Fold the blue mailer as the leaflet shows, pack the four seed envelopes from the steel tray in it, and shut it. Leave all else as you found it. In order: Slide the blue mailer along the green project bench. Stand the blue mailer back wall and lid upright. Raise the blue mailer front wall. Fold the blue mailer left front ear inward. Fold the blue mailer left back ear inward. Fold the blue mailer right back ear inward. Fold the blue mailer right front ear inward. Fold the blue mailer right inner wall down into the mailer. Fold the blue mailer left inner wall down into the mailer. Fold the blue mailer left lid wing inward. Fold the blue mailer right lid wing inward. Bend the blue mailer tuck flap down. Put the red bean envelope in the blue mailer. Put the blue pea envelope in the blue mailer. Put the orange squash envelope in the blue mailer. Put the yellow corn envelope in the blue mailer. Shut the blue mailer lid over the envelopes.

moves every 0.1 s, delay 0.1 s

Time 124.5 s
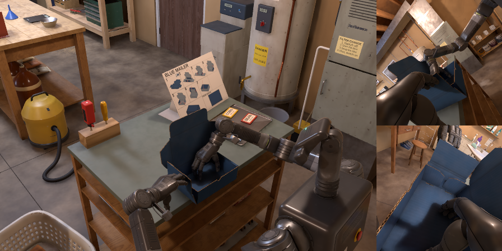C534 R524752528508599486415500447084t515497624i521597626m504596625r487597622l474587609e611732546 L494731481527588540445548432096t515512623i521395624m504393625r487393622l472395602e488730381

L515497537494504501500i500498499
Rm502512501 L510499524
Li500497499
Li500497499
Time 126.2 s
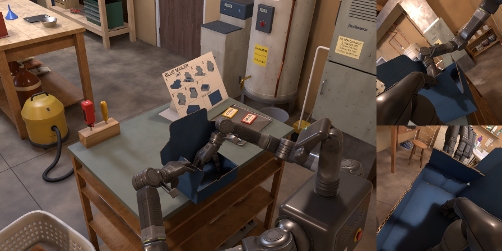C534 R524752528508599486415500447085t515497624i521597626m504597625r487597622l474588608e611732546 L498730490528590535443544431096t515512623i521395624m504394625r487393622l472395602e486729392

hold
Rl500499500
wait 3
Lm499500500
hold
hold
Rl500499500 L501502504t500490502i500502500m500505500r500505500l500503502
L504504506499501500500i500502500
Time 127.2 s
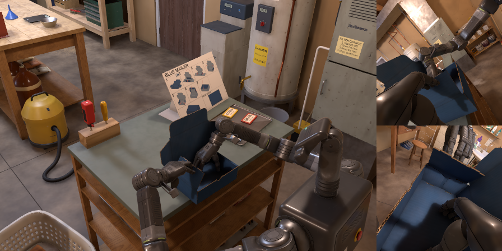C534 R524752528508599486415500447085t515497624i521597626m504597625r487597622l475586609e611732546 L499730491528590535443544431093t515507624i521402626m504396625r487396622l472397603e486729392

L506505508t500491501m500506500r500504500l500503502
Rl499500501 L506505508499501500500t500495500m500506500r500504500l500503502
L506505508500501500500t500496499m500506500r500504500l500504502
Rl499499500 L506505508t500495500m500506500r500504500
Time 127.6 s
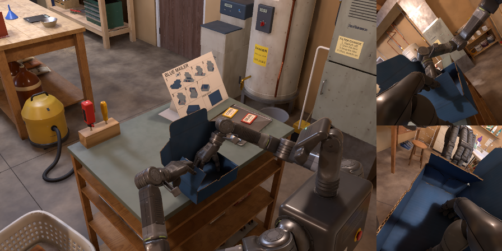C534 R524752528508599486415500447085t515497624i521597626m504597625r487597622l474586609e611732546 L501731493529590534442544432081t515500624i520405627m504403625r487401622l472401605e486730395

Rl500499500 L506505508500501500500t500494500i501491497m500506500r500504500
L505505508499502501500t500493500m500505500r500504500l501502501
Rl500501500 L505506507m500505500r500504500
Rl500501500 L504506507499502501500t500495500m500505500r500504500l500502501
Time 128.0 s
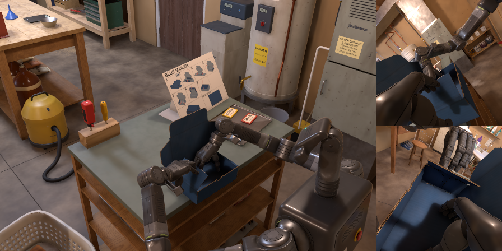C534 R524752528508599486415500447085t515497624i521597626m504597625r487597622l474586609e611732546 L503733495529590533440544433072t515493624i521402627m504410625r488406622l472403606e486731397

L505506507t500495500m500505500r500504500l500504502
Rl500501499 L504506507499502501500t500495500m500505500r500505500
Rl500501499 L504506508498502502500t500496500m500505500r500505500l500504502
L504505510497503502500t500497501m500505501r500505500l500504501
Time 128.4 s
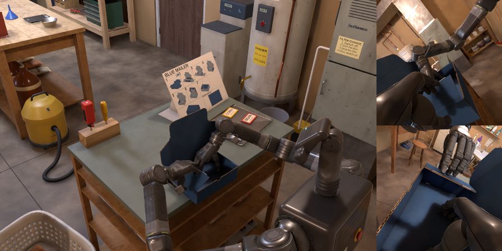C534 R524752528508599486415500447085t515497624i521597626m504597625r487597622l475586608e611732546 L505735498528591531438542434064t515487624i521401626m504416625r488411622l472407608e487732400

L503506510497502503500t500497500m500505501r500505500l500505501
L501509509496502503500m500504501r500505500l500504500
L500510505494502506500t499498500m500505501r500505500l500501499
Rl500499501 L500509503492502508500t499502500m500505500r500505500l499499499
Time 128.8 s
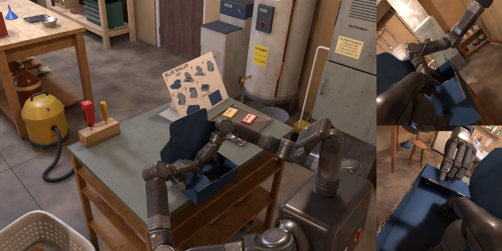C534 R524752528508599486415500447085t515497624i521597626m504597625r487597622l475587608e611732546 L506738500525593526434536434059t515485624i521401626m504422626r488418622l473417611e487731405

Rm501510502 L500509502490501510500m500506500r500505500l499497498
L500508501490501510500t500502500m500506499r500505500l499497498
L499509500490501510500m500506500r500505500l499497498
L498510499491501510500t501493499i500499500m500502499r500494500l499496498
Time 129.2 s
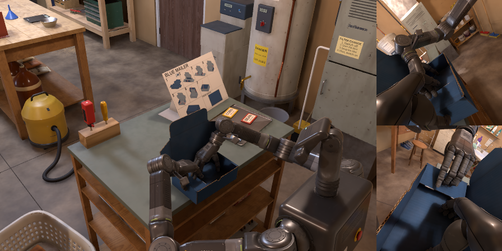C534 R524752528508599486415500447085t515497624i521597626m504597625r487597622l475586609e611732546 L506741500513598513429518432059t515487624i521400626m504425626r488424622l473418611e486726409

Rl499500500 L498510499492501509500r500492500l499496498
L498510499492501508500l499496498
Rl499501500 L498510499494501506500t500498500l499496498
Rl500501499 L498510499496501504500l499496498e499496502
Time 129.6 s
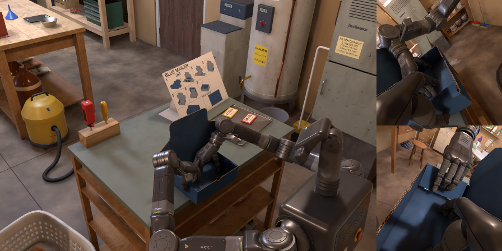C534 R524752528508599486415500447085t515497624i521597626m504597625r487597622l474586609e611732546 L505744500503600503427504431052t516480624i521400626m504426625r488416622l473417611e486724412

Rl500501499 L497509498498500502500l499496498
Rl500501499 L497509498498500502500
L496509498l499497498
Rl500501500 L497508498t500498500i500502501m500504500r500501500l499498498
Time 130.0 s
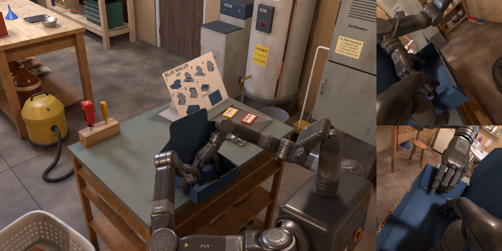C534 R524752528508599486415500447085t515497624i521597626m504597625r487597622l475587608e611732546 L504747499500600501427500432052t516480624i521400626m504425625r488416622l473417611e486724412

Rl500500501 L496507499r500502500l499499498
Rl500499501 L497506499t500498500i500502500
L497505500t500498500i500502500m500503500r500502500l500500499
Rl499499500 Lt500498500r500502500l500501500
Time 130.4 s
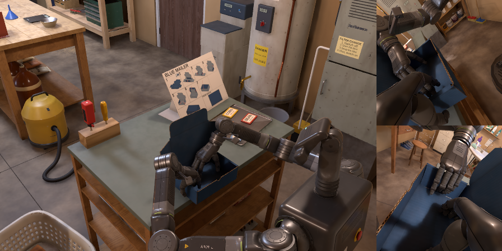C534 R524752528508599486415500447085t515497624i521597626m504597625r487597622l475587609e611732546 L504750498500600501427500432047t516478624i521403626m504428625r488418622l472416609e486725411

Lt500497500i500502500m500503500r500502500
L499501500t500496499i500502500m500504500r500502500l500502500
Lt500495499i500503500r500502500
Rl500501500 Lt500494499i500503500m500504500r500502500l500502500
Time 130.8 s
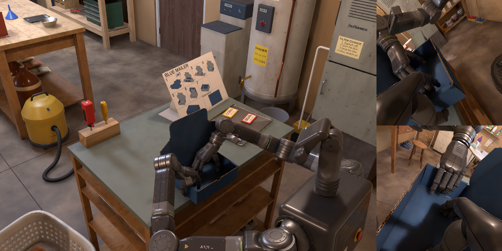C534 R524752528508599486415500447085t515497624i521597626m504597625r487597622l474587609e611732546 L504750498500600501427500432041t516474623i521406627m504430625r488420622l472419609e486725411

Lt500494499i500504500m500505499r500502500l500502500
Lt500494499i500504500m500505499r500502500l500502500
Rm501509502 Lt500494499i500504500m500506499r500502500l500502500
L498499500t500493498i500504500m500507499r500503500l500502500
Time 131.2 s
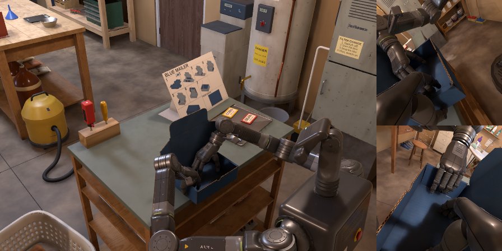C534 R524752528508599486415500447085t515497624i521597626m504597625r487597622l474588609e611732546 L504750498500600500427500432033t516469623i521411626m504432625r488423622l472421609e486725411

L499498500t500492498i500504500l500502500
L499498500t501490497i500504500m501509498r500502500l500502500
L499497500t501489497i500504499m501510497r500502500l500502500
Rl500501499 Lt501487496i500504499m501511497r500502500l500502500
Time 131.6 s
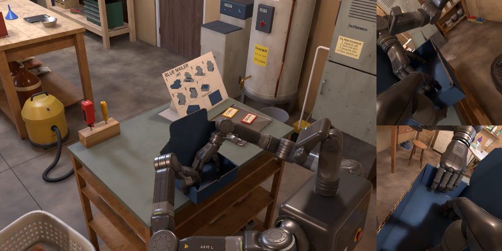C534 R524752528508599486415500447085t515497624i521597626m504597625r487597622l474588609e611732546 L504749498500600500427500432029t516468623i521416626m504432626r488425622l472423609e486725411

L499496500t501486496i500505500m500512497r500503500l500503500
L499496501t501484495i500505500m500514496r500504500l500504500
L499496501t502482494i500506499m500516495r500504500l500504500
Rl499500500 L500496501t502480493i500506499m501518494r500504500l500504500
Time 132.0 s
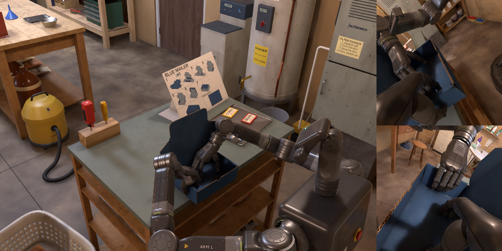C534 R524752528508599486415500447085t515497624i521597626m504597625r487597622l475588608e611732546 L503749498500600500427500432024t516467623i521423626m503432627r488430622l472427609e486724411

Rl499499501 Lt502478492i500505499m501518494r500503500l500503500
Rl499498501 Lt502477492i500504500m501519494r500503500l500503500
Lt502475490i500504499m501520493r500503500l501503500
Rm501510501 Lt503473489i500504499m501521492r500503500l501503500
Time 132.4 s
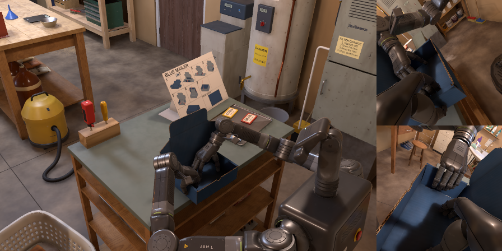C534 R524752528508599486415500447084t515497624i521597626m504596625r487597622l474587609e611732546 L503748498500600500427500432020t516466624i521428625m504434628r488433622l472431609e486724411

Rl500499500 Lt503471488i500505499m501522492r500503500l500503500
hold
Lt503469487i500504500m501520492r500502500l500502500
L501497502t503468485i500504499m501520491r500503500l500503500
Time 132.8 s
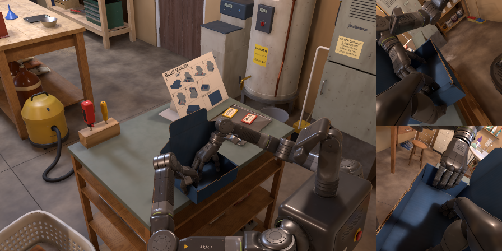C534 R524752528508599486415500447084t515497624i521597626m504596625r487597622l474586609e611732546 L503749498500600500427500432009t516462623i521434624m504443626r488436622l472434609e486724411

L502496502t503468484i500505498m501515493r500504500l500503500
L502495503t504467484m502517493l500503500
L502495503t504466482i500503499m503517492
Rm500510502l500499500 Lt504466482m503518491
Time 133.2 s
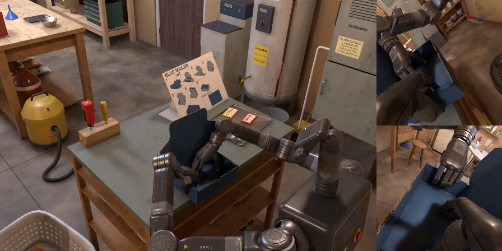C534 R524752528508599486415500447084t515497624i521597626m504596625r487597622l474586609e611732546 L503748497500600500427500432005t515461624i521439622m501443627r488440622l472438609e486724411

Lt505465481i500502500
Lt505464480m505519490
Lt505463479i500502500
Lt505462479
Rm500511502
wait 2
L501499504t505463479m505520489
L501502503
L501504502
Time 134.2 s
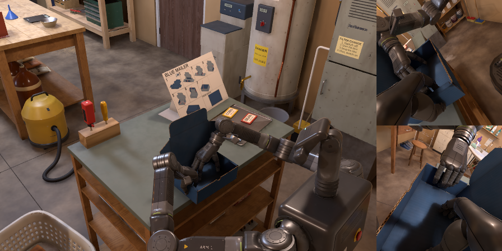C534 R524752528508599486415500447084t515497624i521597626m504596625r487597622l475585609e611732546 L503748497500600500427500432004t515461624i521441622m503442628r488440622l472438609e486724411

Rl500499501 L501507501
L501509501r500504498
L500511500
hold
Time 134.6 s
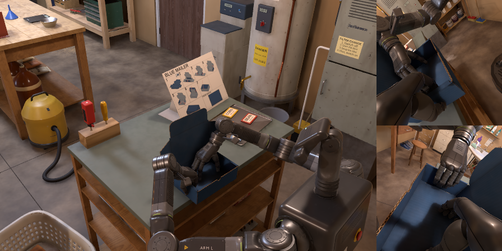C534 R524752528508599486415500447085t515497624i521597626m504597625r487597622l475584610e611732546 L502749497500600502427501432004t516460623i521441622m505442627r488440622l472438609e486725410

Rl501501499 L501511501
Rl501502499 L501511501
Rl501503499 Lt503465480m500522488r501505499
hold
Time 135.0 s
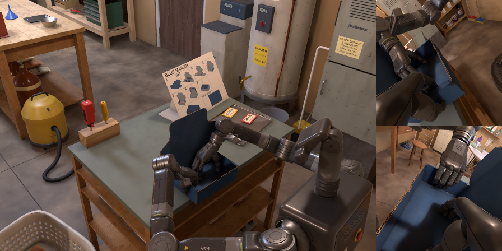C534 R524752528509599486415500447085t515497624i521597626m504597625r487597622l476586609e610732546 L502749497499600502427501432004t516460623i521440622m505442627r488440622l472438609e486725410

L501509501t501481492i500501500m500512495r500502499
Rl499501500 L501505501t500499500i500500501m499500500r499500500
L501502501t500501500i500499500m500499500r500499500l500499500
Rm501510502 L500498501t500501500i500498500m500498500r500498500l500498500
L499494501t500501499i500497500m501498500r500497500l500497500
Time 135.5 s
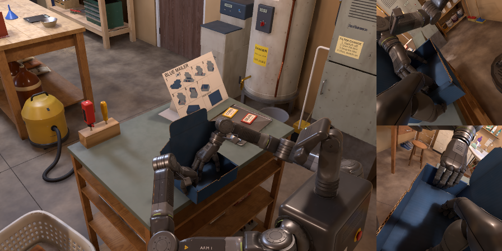C534 R524752528508599486415500447085t515497624i521597626m504597625r487597622l475587609e611732546 L503749497500600501427500432009t516463624i521439622m505440628r488439622l472437609e486725411

L499491501t500501499i500497500m500498500r500497500l500496500
Rl499501500 L498489502500501500500t500511500i500489502m500490499r500492500l500492500
L498489502t499516500i500485502m499489498r500491500l500491500
L497486502t499513500
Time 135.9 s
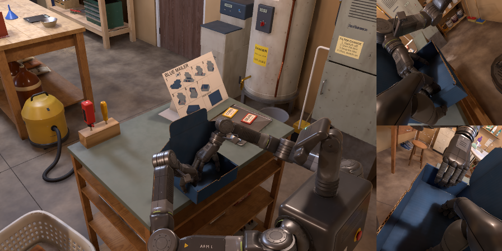C534 R524752528508599486415500447085t515497624i521597626m504597625r487597622l474588609e611732546 L502745498499600501426500432027t516473624i521428624m505431626r487431622l472429609e485723412

L497480501t499505500i500494501m499497499
L496474500i500500501
L495473497i500502501
L493478494i500504500e498486499
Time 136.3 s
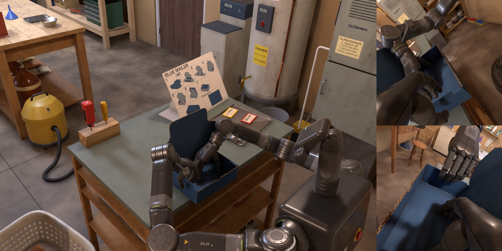C534 R524752528508599486415500447085t515497624i521597626m504597625r487597622l474588609e611732546 L501736498499600501426500432037t515478624i521424626m504428625r487428622l472426609e485718414

L489486491i500504500e497489495
Rl500500499 L489495492i500504500
L492504494
L496508498
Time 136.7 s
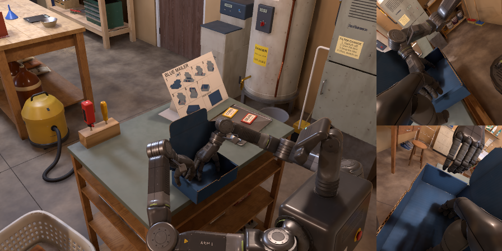C534 R524752528508599486415500447085t515497624i521597626m504597625r487597622l474588608e611732546 L498733495500600501426500432034t515478624i521428626m504428625r487428622l472426609e484716412

Rm501509503 L498510499
Rl499500501 L499510500
Rl499499501 L499511500499501500500
Rm501509502l499498501 L498514500
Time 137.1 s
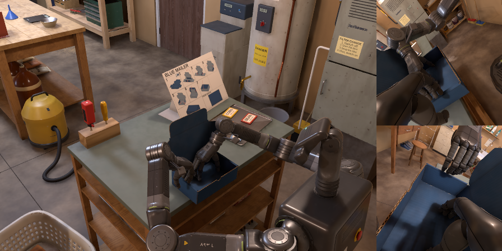C534 R525751528508599486415500447085t515497624i521597626m504597626r487597622l474588608e611732546 L498734495500600502426501432034t515478624i521430625m504428625r487428622l472426609e484717411

L498518500
Rl500498500 L498519500
L499518500498500501500i501498501
Rm502508501 L500517501i501497501
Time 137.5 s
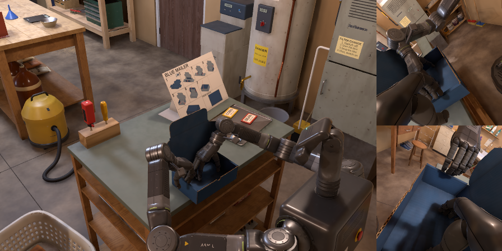C534 R525751528508599486415500447085t515497624i521597626m504598626r487597622l474585609e610732546 L498735495501600503426503433032t515478624i521432624m504431624r487428622l472426609e484718411

L500517502i501495501
L501517502i501494502m500496501
Rm502507501 L501516503i501493503m500495502
Rl500499501 L501516502i501491503m500494502
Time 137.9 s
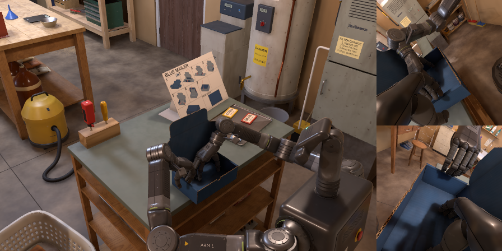C534 R525752528508599486415500447085t515497624i521597626m504598625r487597622l474585609e611732546 L499735496501600503426503433030t515478624i521435623m504431624r487428622l472426609e485719411

Li501489503m500495502
Rl501499500 L499516500i501485504m500500501
Li501484505m500502500
Rm502506502 Li501482504
Rl500501500 L499515500t500503500i501477504m500498499r500497500l500497500
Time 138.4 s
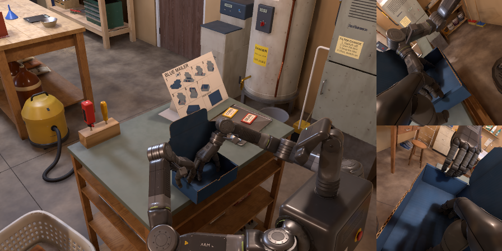C534 R525752528508599486415500447085t515497624i521597626m504598625r487597622l475584609e611732546 L500737496501600501426501433035t515478624i521426627m504428626r487428622l472426609e485719412

R502517498505499496500 L498500500t500508500i500486499m500492499r500492500l501493500
R503516497510500500500l500501500 L497483499i499499499
R504516496514500503500 L496478498500498500500i499505498l500495500
R504515495513500503500m499506503l499507498 L495479497500496500500i500506499
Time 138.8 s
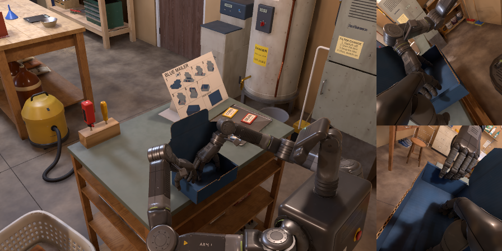C534 R525752529501600496414498448085t515497624i521597626m506597625r487597622l475585609e614734547 L499735496500600501426500432051t515485624i521417626m504421625r487421622l473419609e485718412

R503514496510500501500l498511497 L492482495500491500500
Rm498506502l498510497 L489485495501487500500i500501500
R501514499t501505501i500499500m498502500l498506499 L486487494501482499500
Rt501512501i500496500m498498499 L484488494501480499500
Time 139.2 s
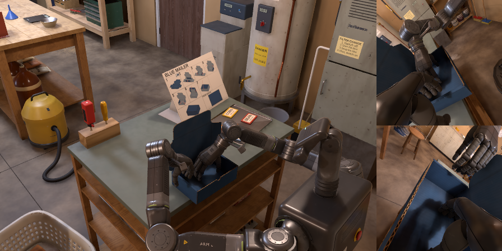C534 R525752528495600504414498448085t514497624i521597626m506597626r487597622l473596606e617734547 L496729494500600501435501424050t515486624i521420625m504420625r487420622l472418609e484715409

Rt502519501i500492501m499496499 L484488493501480499500e497492480
L484488493501480499500
Rt502513501i500494501 L485488494501480499500
Rt502507501i500496501m499498501 L485490495501479499500
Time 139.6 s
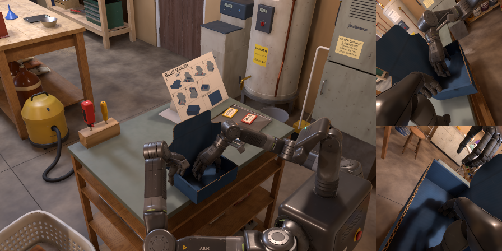C534 R525752528497600504415500448079t514501625i521595626m505595625r487597622l472597606e616734547 L490724491501600503458503409050t515486624i521421625m504420625r487420622l472418609e483712401

Rt502504500i500497500 L485491498501480499500
Rt501502500i500498500m500500501 L484494500502480499500
Rt501501500i500499500 L484496504502480498500
Rt501500500 L484499506502479497500
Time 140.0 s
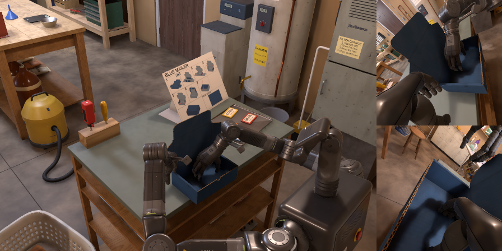C534 R525752528497600504415499448079t514501624i521595626m504595625r487597622l472597606e616734547 L484721491501600505484505401050t515486624i521421625m504420625r487420622l472418609e483711397

Rt501499500i501500500 L484499507502480497500
Rm500501500 L483500507502480498500
Ri500501500 L484499508502480498500
Rt501498500 L484499508502480497500
